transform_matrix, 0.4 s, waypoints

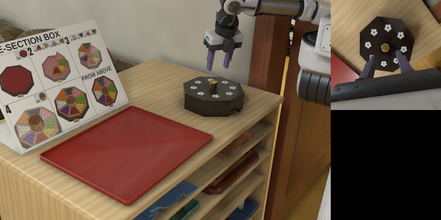R 633 -132 147, 22 -11 -97, -46 -89 0, 50. Base. Camera -80 922 630, 59 -66 -46, -74 -67 1
matrix: 0.862 -0.457 0.219 0.633 -0.443 -0.889 -0.114 -0.132 0.247 0.001 -0.969 0.147; gripper: 0.050
base: 0.000 0.000 0.000

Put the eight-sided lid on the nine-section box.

matrix: 0.863 -0.456 0.215 0.621 -0.442 -0.890 -0.114 -0.128 0.244 0.003 -0.970 0.203
